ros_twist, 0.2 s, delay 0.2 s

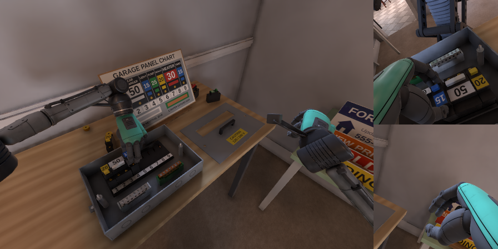R 470 -361 183, 53 -17 -83, 57 -66 50, 20, tips 15 29 124, 24 64 125, 6 65 126, -10 40 66, -21 39 60. L 470 166 85, -14 17 -98, 80 60 -1, 38, tips 16 -19 124, 24 -72 125, 6 -72 125, -10 -43 56, -22 -41 51. Base. Camera 130 -5 533, 73 -5 -68, -6 -100 1

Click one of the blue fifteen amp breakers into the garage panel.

right_twist: {linear: {x: 0.000, y: 0.000, z: 0.000}, angular: {x: 0.00, y: 0.00, z: 0.00}}
right_gripper: {position: 0.020}
right_thumb: {thumb_x: 0.000, thumb_y: 0.000, thumb_z: 0.000}
right_index: {index_x: 0.000, index_y: 0.000, index_z: 0.000}
right_middle: {middle_x: 0.000, middle_y: 0.000, middle_z: 0.000}
right_ring: {ring_x: 0.000, ring_y: 0.000, ring_z: 0.000}
right_little: {little_x: 0.000, little_y: 0.000, little_z: 0.000}
left_twist: {linear: {x: -0.003, y: 0.003, z: -0.008}, angular: {x: 0.23, y: -0.01, z: -0.15}}
left_gripper: {position: 0.023}
left_thumb: {thumb_x: 0.000, thumb_y: 0.009, thumb_z: 0.005}
left_index: {index_x: 0.000, index_y: 0.000, index_z: 0.000}
left_middle: {middle_x: 0.000, middle_y: 0.000, middle_z: 0.000}
left_ring: {ring_x: 0.000, ring_y: 0.000, ring_z: 0.000}
left_little: {little_x: 0.000, little_y: 0.000, little_z: 0.000}
cmd_vel: {linear: {x: 0.000, y: 0.000}, angular: {z: 0.00}}
